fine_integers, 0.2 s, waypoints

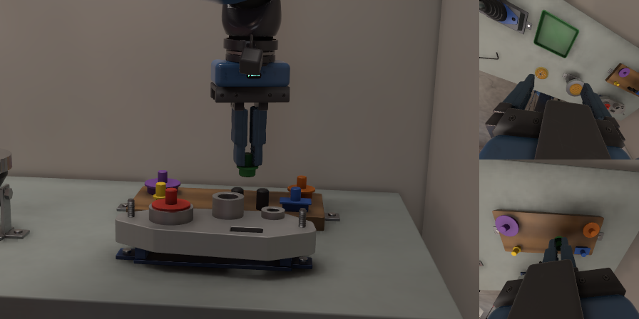R 469 -504 79, 0 0 -100, 0 -100 0, 12. L 532 -68 272, 0 0 -100, 0 -100 0, 94. Camera -465 -317 293, 96 -18 -23, -18 -98 3
46916,-50407,7877,31393,-21,22,1160,53150,-6849,27183,-31410,0,21,9400

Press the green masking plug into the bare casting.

42972,-49070,9840,31408,-12,-7,50,53094,-6824,27220,-31415,0,2,9400
